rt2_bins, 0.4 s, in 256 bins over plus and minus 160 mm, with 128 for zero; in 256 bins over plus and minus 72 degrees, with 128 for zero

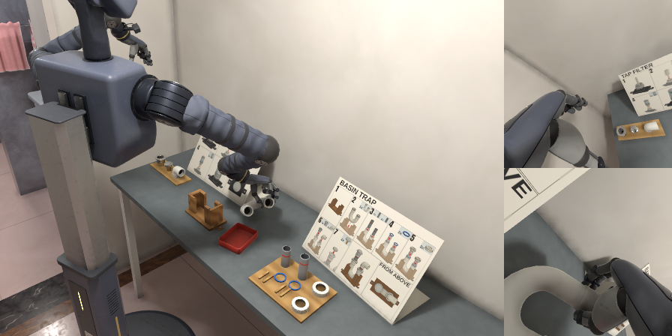R 476 -339 107, -13 -51 -85, 79 -57 22, 34, tips 16 19 125, 25 69 126, 7 69 125, -10 43 56, -22 42 51. L 484 273 545, 0 0 -100, -100 0 0, 96, tips 15 12 123, 21 -106 124, 4 -106 125, -13 -107 122, -28 -104 102. Base. Camera -703 -885 1001, 77 41 -50, 48 -87 3

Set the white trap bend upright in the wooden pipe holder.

0 134 142 140 115 134 153 204 128 128 128 128 128 128 128 128 128 128 128 128 128 128 128 128 128 128 128 128 128 0 128 128 128 128 128 128 128 128 128 128 128 128 128 128 128 128 128 128
